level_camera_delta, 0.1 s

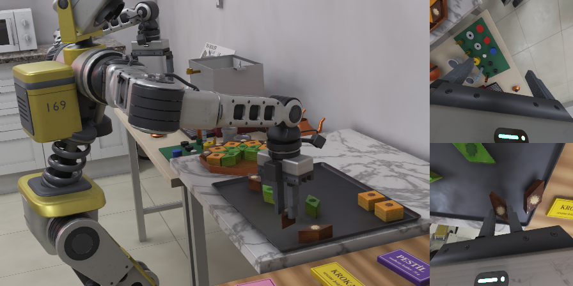R 113 477 1071, 0 100 0, 66 0 -75, 25. L -217 307 1780, 0 100 0, -92 0 40, 110. Base. Camera 528, -2 29 96, 100 7 0

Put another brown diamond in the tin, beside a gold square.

R495476516500498500498 L500500500 B500500500
